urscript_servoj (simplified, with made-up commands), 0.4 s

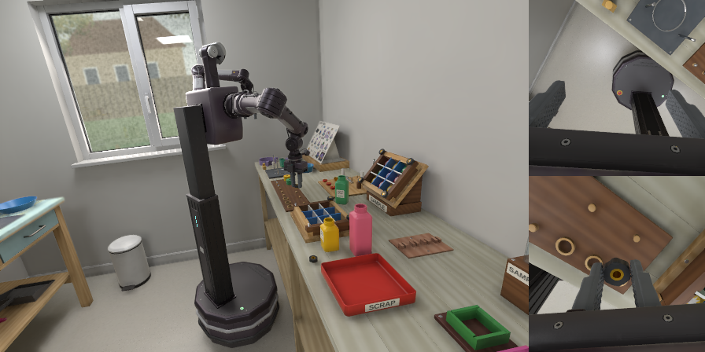R joints 81 108 -114 132 -63 -19 -79, 223 -386 108, 0 1 -100, 14 -99 -1, 28. L joints -26 139 39 111 -74 40 144, 442 255 406, 0 0 -100, 0 -100 0, 110. Torso joints 863. Base. Camera -640 -1281 552, 57 76 -30, 78 -62 -10
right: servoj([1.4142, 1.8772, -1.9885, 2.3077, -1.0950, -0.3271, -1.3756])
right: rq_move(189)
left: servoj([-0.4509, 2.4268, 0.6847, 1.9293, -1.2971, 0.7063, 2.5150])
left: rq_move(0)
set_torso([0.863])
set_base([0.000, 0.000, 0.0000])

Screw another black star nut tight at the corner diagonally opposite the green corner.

right: servoj([1.3132, 2.2168, -1.9965, 2.2460, -0.9665, -0.2446, -2.0677])
right: rq_move(216)
left: servoj([-0.4566, 2.4297, 0.6842, 1.9258, -1.2940, 0.7039, 2.5155])
set_torso([0.864])
set_base([0.000, 0.000, -0.0002])
